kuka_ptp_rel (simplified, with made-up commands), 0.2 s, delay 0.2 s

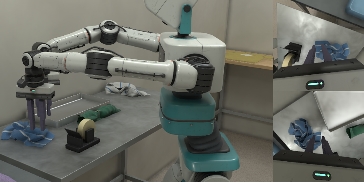R joints 104 4 -126 45 -52 76 101, 607 -89 905, -2 4 -100, -94 -35 0, 28. L joints 96 4 -105 45 -73 83 120, 599 58 904, -1 -4 -100, 99 -16 -1, 28. Torso joints 334. Base. Camera 284 1411 1446, -3 -96 -28, -100 3 3

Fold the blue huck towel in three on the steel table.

R: PTP_REL {A1 -2.34, A2 -0.37, A3 -0.05, A4 -0.66, A5 -1.13, A6 -1.78, A7 -0.32}
L: PTP_REL {A1 -2.21, A2 -1.05, A3 -0.66, A4 -1.73, A5 -0.72, A6 -1.48, A7 -0.97}
